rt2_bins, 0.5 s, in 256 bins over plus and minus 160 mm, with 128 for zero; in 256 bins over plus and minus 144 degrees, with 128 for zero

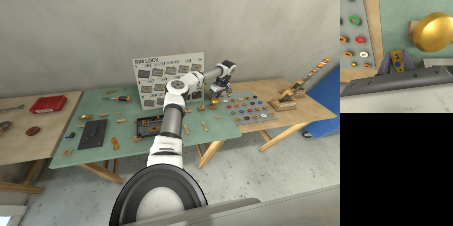R 760 -419 17, -1 -1 -100, -27 96 -1, 30. Base. Head -10 50. Camera 246 -13 550, 63 -11 -77, -17 -99 0

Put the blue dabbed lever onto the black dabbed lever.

0 120 146 209 128 128 132 255 128 128 128 128 128
